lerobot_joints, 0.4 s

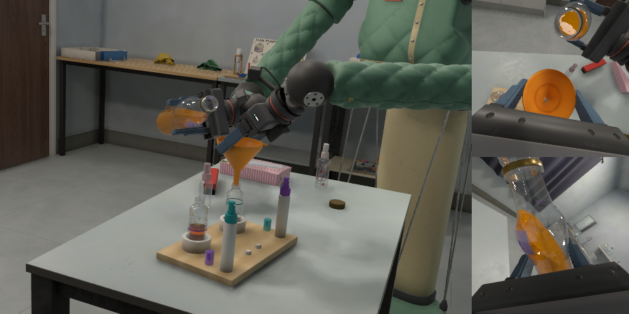R joints 30 21 -47 93 134 62 13, 928 -138 224, 96 -28 -5, -7 -42 91, 58. L joints 59 31 -68 76 100 -56 -55, 921 49 202, 8 -71 -70, -99 -11 0, 88. Torso joints 795. Base. Camera 1727 756 449, -73 -64 -25, -67 73 9
{"right_j1.pos": 30.3, "right_j2.pos": 21.5, "right_j3.pos": -46.8, "right_j4.pos": 93.1, "right_j5.pos": 134.0, "right_j6.pos": 62.2, "right_j7.pos": 13.5, "right_grip.pos": 52, "left_j1.pos": 59.4, "left_j2.pos": 31.2, "left_j3.pos": -68.5, "left_j4.pos": 75.9, "left_j5.pos": 99.6, "left_j6.pos": -56.4, "left_j7.pos": -55.2, "left_grip.pos": 80, "t1.pos": 795.3, "forward.pos": 0.0, "left.pos": 0.0, "turn_left.pos": 0.0}

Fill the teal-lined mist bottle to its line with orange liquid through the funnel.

{"right_j1.pos": 29.6, "right_j2.pos": 20.1, "right_j3.pos": -47.4, "right_j4.pos": 92.2, "right_j5.pos": 132.2, "right_j6.pos": 62.6, "right_j7.pos": 14.2, "right_grip.pos": 49, "left_j1.pos": 58.5, "left_j2.pos": 30.7, "left_j3.pos": -68.3, "left_j4.pos": 74.8, "left_j5.pos": 99.5, "left_j6.pos": -56.0, "left_j7.pos": -56.5, "left_grip.pos": 78, "t1.pos": 795.4, "forward.pos": 0.0, "left.pos": 0.0, "turn_left.pos": 0.0}
